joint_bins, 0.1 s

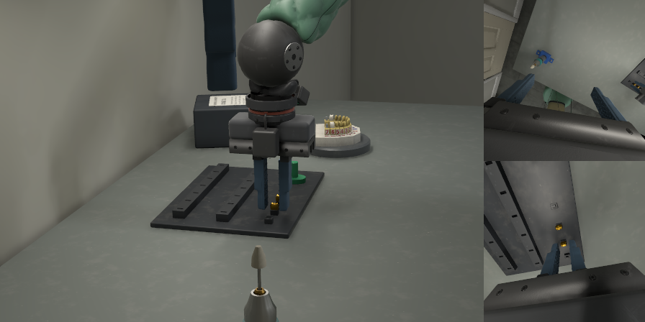R joints -51 134 28 111 107 -53 -28, 718 -360 30, 0 0 -100, -96 29 0, 20. L joints 108 33 -90 97 -74 97 -115, 773 72 319, 0 0 -100, 0 -100 0, 110. Torso joints 606. Base. Camera 762 699 437, 0 -95 -31, -100 1 -4

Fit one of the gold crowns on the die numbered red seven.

128 128 128 128 128 128 128 0 128 128 128 128 128 128 128 255 128 128 128 128
